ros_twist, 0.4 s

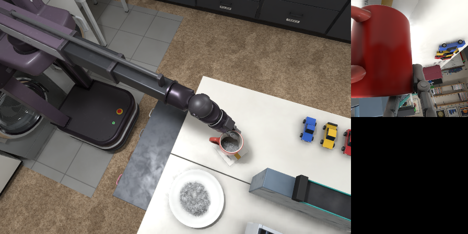R 1020 -96 999, 68 3 -73, 11 98 14, 8. Camera 979 -382 1753, -22 33 -92, 92 38 -9

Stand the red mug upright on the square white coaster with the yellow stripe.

twist: {linear: {x: 0.012, y: 0.034, z: -0.004}, angular: {x: -0.28, y: 0.05, z: -0.02}}
gripper: {position: 0.000}
